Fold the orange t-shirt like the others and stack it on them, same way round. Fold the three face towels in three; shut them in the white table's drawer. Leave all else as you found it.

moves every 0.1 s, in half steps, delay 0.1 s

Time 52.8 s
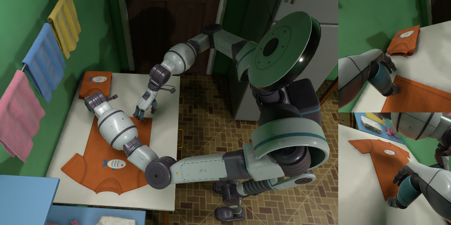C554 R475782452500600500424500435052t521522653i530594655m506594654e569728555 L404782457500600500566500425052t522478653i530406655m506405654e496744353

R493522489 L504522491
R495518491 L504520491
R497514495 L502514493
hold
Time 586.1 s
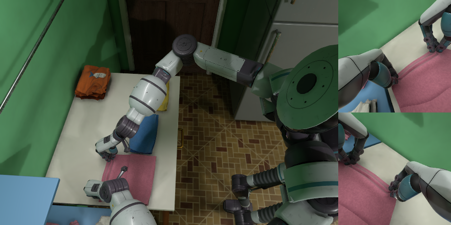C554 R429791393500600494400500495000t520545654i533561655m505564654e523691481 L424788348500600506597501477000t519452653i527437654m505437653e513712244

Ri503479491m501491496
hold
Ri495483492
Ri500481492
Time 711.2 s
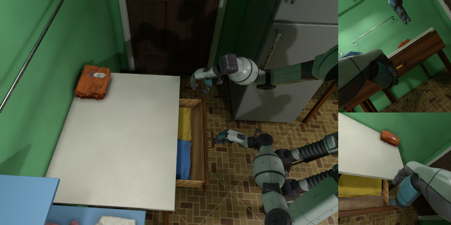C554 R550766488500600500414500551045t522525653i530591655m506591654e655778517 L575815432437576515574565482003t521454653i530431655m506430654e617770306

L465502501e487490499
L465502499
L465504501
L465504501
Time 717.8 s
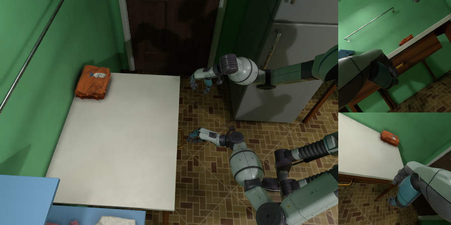C554 R550766488500600500414500551045t522525653i530591655m506591654e655778517 L540814434439578515575563482003t521454653i530431655m506429655e607761309

L515498496
L508500500
hold
hold
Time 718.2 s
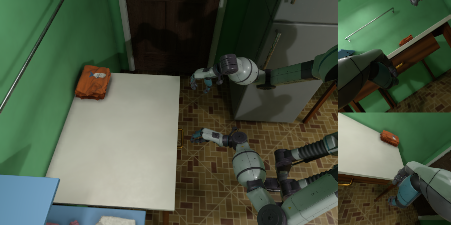C554 R550766488500600500414500551045t522525653i530591655m506591654e655778517 L543813433439578515576562482003t521454653i530431655m506431655e607761308

hold
R502500499500498500500t500498500i500503500m500503500 L507496494t500503500i500497500m500497499e495492495
R502500499501496502500t500494500i500506500m500506500 L514490490499500498500t500507500i500493500m500493499e497490488
R503498497503494503500t500491500i500509500m500509500 L521482486499500496500t500510500i500490500m500490500
R505498497503492503500t500489500i500510500m500510500 L527478485498500494500t500511500i500489500m500489500
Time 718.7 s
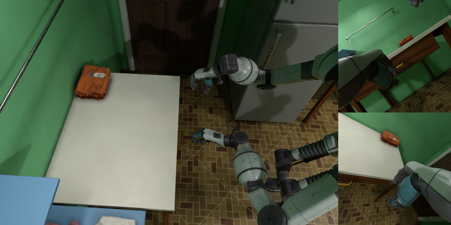C554 R550766488499600500413499549053t522522653i530595655m506595654e656778517 L544812432440579514577562482011t521458653i530426654m506426654e607760307

R505498497501490504500t500489500i500511500m500511500 L530474480498500494500t500511500i500489500m500489500
R505498497502490506500t500489500i500511500m500511500 L531472477498500494500t500511500i500489500m500489500
R505496497502490506500t500489500i500511500m500511500 L531470475498500492500t500511500i500489500m500489500e499480471
R505498497503490505500t500488500i500511500m500511500 L529470476498500492500t500511500i500489500m500489500
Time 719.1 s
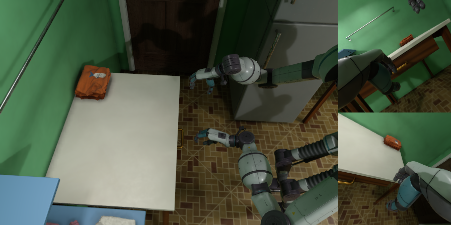C554 R551766487496600502410495543080t521508653i530609655m506609654e659778519 L551807428443581514579558481039t521471653i530412654m506412654e608758301

R506498498503490505500 L522466475496500493500t500512500i500489500m500489500
R507498496502490506500 L520464474498500492500t500512500i500489500m500489500
R505498497502490506500t500499500 L513460472498500492500t501512500i500489500m500489500
R505498497501488504500 L507460471498500492500t501511500i500489500m500489500e494468470
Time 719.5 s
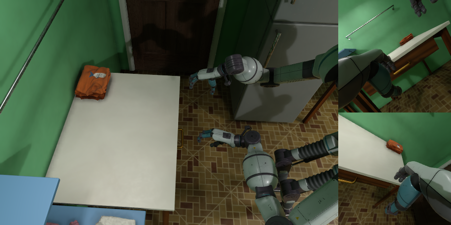C554 R552765486491600504407490535100t521498653i530618655m505618654e663778521 L556798421448585512582553480071t521488653i530396655m506396654e609753293

R506498498501488504500 L499460471498500492500t500511500i500489500m500489500e491464473
R506498498502490506500 L495460472497500490500t500511500i500490500m500490500e493464473
R506498498502490506500 L497460472497500490500i500493500e495466472
R506498498501490504500 L497456472498500492500e495464472
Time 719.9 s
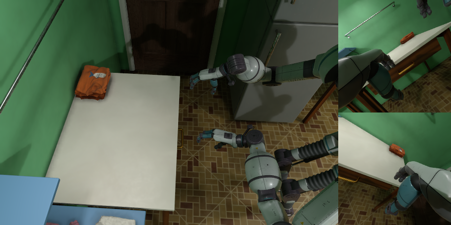C554 R553764486488599504405487528099t521498653i530618655m505618654e666778523 L556791416453588511585548479095t521500653i530384655m506384654e608748289

R505500497499490504500 L494458470498500492500
R503498497499492504500 L494458470497500490500
R504498499501492504500 L496460470497500490500
R504498499501492504500 L497458472498500492500
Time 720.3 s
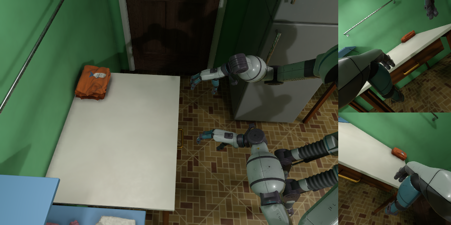C554 R554764485484599504404484521099t521498653i530618655m505618654e670778526 L556782409459591510588542479100t521502653i530382655m506383654e607739281

R506500498501492504500 L495458472498500492500e498462476
R504500499501492504500 L495460472498500492500e498460476
R502498499499492504500 L495462472498498492500e498462478
R502500499499494504500 L498466476498500492500
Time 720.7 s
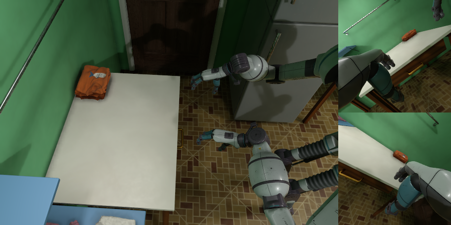C554 R555764485481598503403481515099t521498653i530618655m505618654e673777527 L555773403464593509590537478100t521502653i530382655m506383654e607731276

R504500499501496504500 L495470481498500494500
R504500499501496502500 L496480485
L498488492
hold
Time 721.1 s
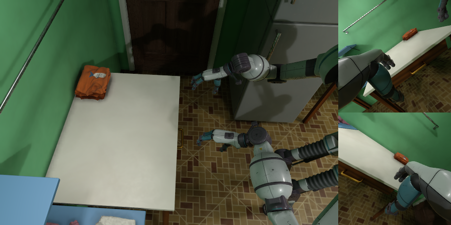C554 R555764485479598503403479512099t521498653i530618655m505618654e675777528 L555769400466594508591535478100t521502653i530382655m506383654e608728274

hold
hold
hold
hold
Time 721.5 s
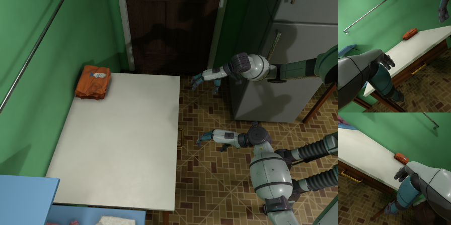C554 R555764485479598503403479512099t521498653i530618655m505618654e675777528 L555769400466594508591535478100t521502653i530382655m506383654e608727273

hold
hold
hold
hold
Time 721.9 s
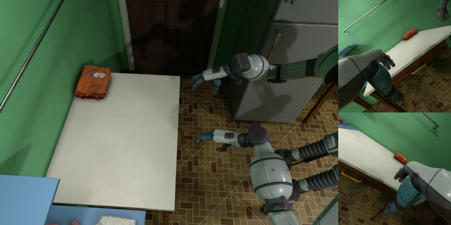C554 R555764485479598503403479512099t521498653i530618655m505618654e675777528 L554769400466594508591535478100t521502653i530382655m506383654e608727273

done
